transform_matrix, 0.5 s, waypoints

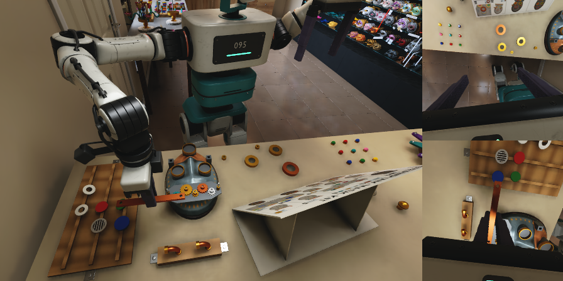R 504 -412 145, 0 -1 -100, -97 23 0, 15. L 332 170 379, 0 0 -100, 0 -100 0, 128. Base. Camera 791 -383 610, -65 29 -70, 38 93 4
right matrix: -0.228 -0.974 0.003 0.504 -0.974 0.228 -0.008 -0.412 0.007 -0.005 -1.000 0.145; gripper: 0.015
left matrix: 1.000 0.001 -0.001 0.332 0.001 -1.000 0.000 0.170 -0.001 0.000 -1.000 0.379; gripper: 0.128
base: 0.000 0.000 0.000

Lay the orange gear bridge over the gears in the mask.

right matrix: -0.240 -0.971 -0.001 0.488 -0.971 0.240 0.002 -0.305 -0.001 0.001 -1.000 0.136; gripper: 0.009
left matrix: 1.000 0.001 0.000 0.332 0.001 -1.000 -0.001 0.170 0.000 0.001 -1.000 0.379
